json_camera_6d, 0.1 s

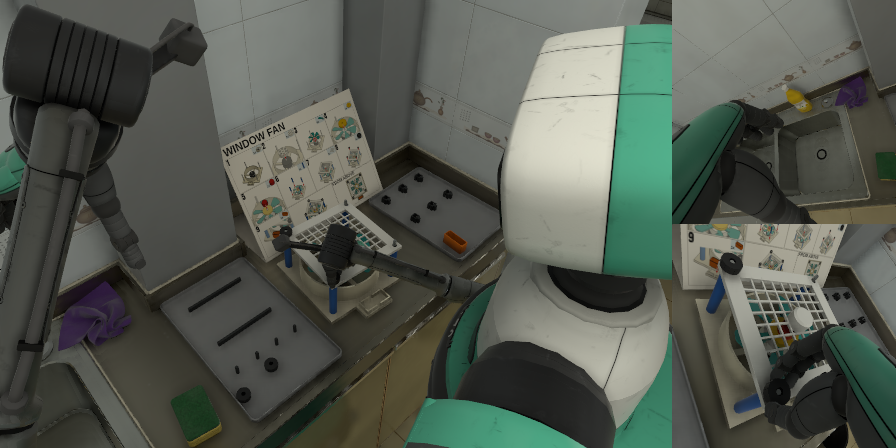R -5 107 1069, -3 73 69, 13 -68 72, 20, tips 15 27 125, 24 62 125, 6 63 125, -10 42 56, -22 42 51. L -231 9 473, 0 73 69, 87 34 -35, 96, tips 15 12 123, 21 -106 124, 4 -106 125, -13 -107 122, -28 -104 102. Base. Camera 1719, 1 -73 -69
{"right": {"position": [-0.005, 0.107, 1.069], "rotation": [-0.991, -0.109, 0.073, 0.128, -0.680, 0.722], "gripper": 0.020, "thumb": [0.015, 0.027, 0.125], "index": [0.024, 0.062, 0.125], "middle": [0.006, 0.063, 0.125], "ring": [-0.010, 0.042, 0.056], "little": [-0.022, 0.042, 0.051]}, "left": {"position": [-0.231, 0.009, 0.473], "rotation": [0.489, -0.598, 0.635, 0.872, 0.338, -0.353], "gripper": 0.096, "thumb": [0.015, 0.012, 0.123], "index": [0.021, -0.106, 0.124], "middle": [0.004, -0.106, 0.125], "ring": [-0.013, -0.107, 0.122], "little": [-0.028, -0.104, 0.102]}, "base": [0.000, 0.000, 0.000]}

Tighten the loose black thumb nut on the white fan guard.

{"right": {"position": [-0.005, 0.106, 1.069], "rotation": [-0.992, -0.102, 0.079, 0.127, -0.680, 0.722], "gripper": 0.005, "thumb": [0.017, 0.038, 0.122], "index": [0.023, 0.058, 0.124], "middle": [0.006, 0.060, 0.124], "ring": [-0.010, 0.044, 0.055], "little": [-0.021, 0.041, 0.052]}, "left": {"position": [-0.230, 0.008, 0.474], "rotation": [0.489, -0.597, 0.636, 0.872, 0.338, -0.353], "gripper": 0.096, "thumb": [0.015, 0.012, 0.123], "index": [0.021, -0.106, 0.124], "middle": [0.004, -0.106, 0.125], "ring": [-0.013, -0.107, 0.122], "little": [-0.028, -0.104, 0.102]}, "base": [0.000, 0.000, 0.000]}
